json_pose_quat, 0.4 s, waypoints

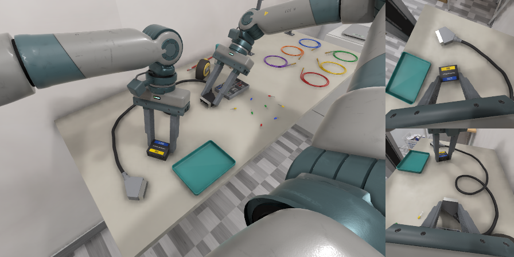R 493 -452 18, -1 64 -77, 100 1 0, 49. L 431 -208 16, -12 21 -97, 86 52 0, 54. Camera 116 -55 447, 52 -44 -73, -64 -77 0
{"right": {"position": [0.493, -0.452, 0.018], "rotation": [0.244, -0.661, -0.668, -0.239], "gripper": 0.049}, "left": {"position": [0.431, -0.208, 0.016], "rotation": [0.106, -0.487, -0.864, -0.061], "gripper": 0.054}}

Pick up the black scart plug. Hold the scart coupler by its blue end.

{"right": {"position": [0.493, -0.452, 0.022], "rotation": [0.242, -0.662, -0.668, -0.240], "gripper": 0.039}, "left": {"position": [0.432, -0.209, 0.026], "rotation": [0.107, -0.501, -0.857, -0.063], "gripper": 0.044}}
